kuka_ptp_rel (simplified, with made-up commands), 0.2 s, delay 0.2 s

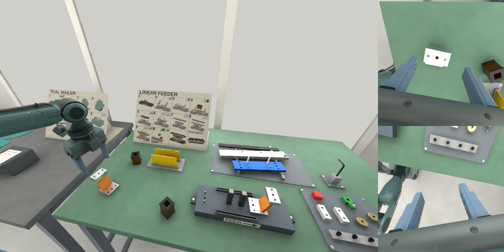R joints 130 89 -110 118 -79 107 5, 328 -411 230, -1 1 -100, 43 -90 -2, 58. L joints 118 75 -123 101 96 -82 101, 423 424 128, 0 1 -100, 98 -22 0, 74. Torso joints 381. Base. Head 11 31. Camera 118 18 512, 84 17 -52, 20 -98 0

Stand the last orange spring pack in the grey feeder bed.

; hold
